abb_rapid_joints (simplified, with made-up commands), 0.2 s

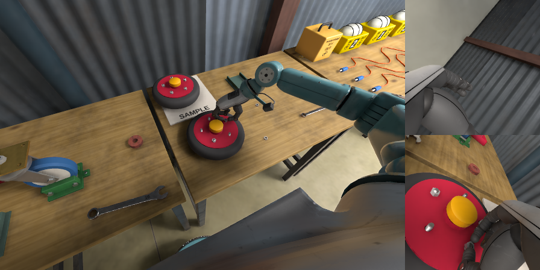R joints 44 61 -46 99 88 -58 -38, 475 -287 56, 0 0 -100, 50 86 0, 4, tips 18 34 106, 18 61 108, 6 44 74. L joints 32 99 21 133 34 -80 145, 434 438 631, 100 -9 2, -8 -96 -26, 96, tips 15 12 123, 21 -106 124, 4 -106 125. Torso joints 309. Base. Head -25 54. Camera 134 -31 535, 53 -25 -81, -42 -91 0
T_ROB_R: MoveAbsJ [44.2,61.0,-46.0,98.8,88.5,-58.0,-37.7], v10, fine, tool0;
T_ROB_R: g_MoveTo 3.8;
T_ROB_R: Set_thumb [17.7,33.6,106.3];
T_ROB_R: Set_index [18.1,61.2,108.3];
T_ROB_R: Set_middle [6.5,43.5,73.7];
T_ROB_L: MoveAbsJ [31.7,98.6,21.2,132.9,34.1,-79.8,144.6], v10, fine, tool0;
T_ROB_L: g_MoveTo 96.0;
T_ROB_L: Set_thumb [15.1,11.9,123.1];
T_ROB_L: Set_index [21.2,-105.6,124.3];
T_ROB_L: Set_middle [4.1,-106.2,125.3];
Set_torso [308.6];
Set_base [0.0,0.0,0.0];
Set_head [-25.1,53.9];

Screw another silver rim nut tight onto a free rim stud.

T_ROB_R: MoveAbsJ [43.4,62.0,-45.9,100.8,85.7,-56.0,-31.9], v40, fine, tool0;
T_ROB_R: g_MoveTo 0.0;
T_ROB_R: Set_thumb [17.7,37.5,104.3];
T_ROB_R: Set_index [18.1,57.2,106.3];
T_ROB_R: Set_middle [5.5,43.5,73.7];
T_ROB_L: MoveAbsJ [31.7,98.6,21.2,133.0,34.1,-79.9,144.5], v10, fine, tool0;
